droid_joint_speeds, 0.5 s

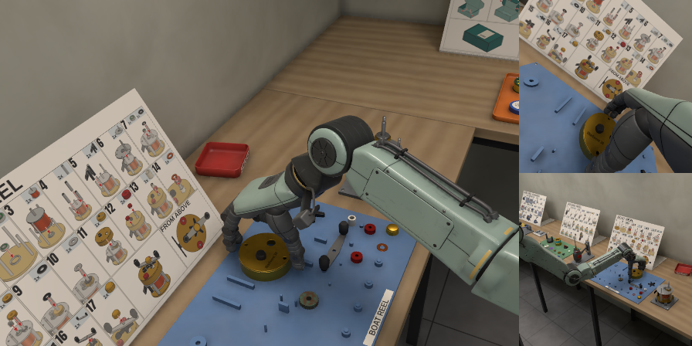R joints -14 31 72 12 -67 -20, 734 227 26, 0 0 -100, 83 55 0, 103, tips 19 -5 149, 30 117 150, 8 117 150, -13 49 80. Torso joints 623. Base. Camera 185 474 635, 73 -33 -60, -47 -88 -8

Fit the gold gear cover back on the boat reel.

[0.00, 0.00, -0.01, 0.00, 0.01, 0.00, 0.26, 0.000, 0.020, 0.000, 0.000, -0.022, 0.000, 0.000, -0.021, 0.000, 0.000, 0.000, 0.000, 0.000, 0.000, 0.000, 0.000]
